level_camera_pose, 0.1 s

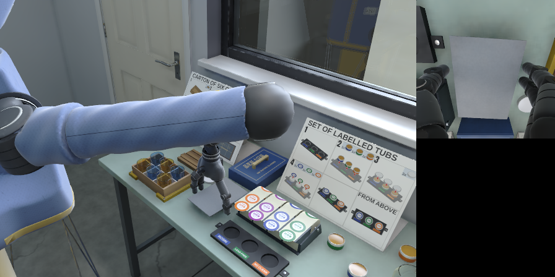R 3 894 1035, 1 100 0, -65 1 76, 137, tips 0 -81 177, 15 79 179, -15 79 178. Base. Camera 931, -1 53 85, 100 1 0
R501723509501600500435501576137t500500500i500500500m500500500 B500500500

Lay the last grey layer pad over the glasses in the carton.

R501724509501600500435501576128t500505500i500496500m500495500
